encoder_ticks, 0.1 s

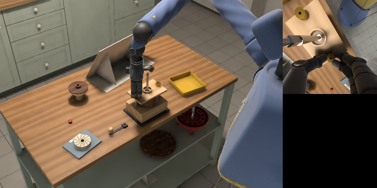R joints 121 24 -117 115 -66 20 57, 675 -55 1018, 1 0 -100, -52 85 0, 14, tips 0 -19 175, 15 17 177, -15 17 177. Torso joints 660. Camera 24 1093 2122, 36 -67 -64, -87 -49 1
3429,2325,712,3358,1297,2270,2691,14,0,-19,175,15,17,177,-15,17,177,660

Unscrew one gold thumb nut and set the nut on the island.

3443,2319,694,3359,1319,2277,2422,0,0,-7,171,15,8,174,-15,9,175,660
